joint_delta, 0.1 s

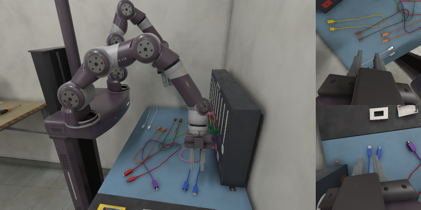R joints -7 43 20 83 -35 41 122, 507 -219 98, 2 -37 -93, -100 -5 0, 26. L joints 30 3 9 129 23 37 -90, 340 289 256, 18 -16 -97, -68 -74 -1, 30. Torso joints 732. Base. Camera 464 -731 562, -17 90 -40, 98 17 -3

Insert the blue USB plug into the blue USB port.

R517543508464498501558500 B500500500
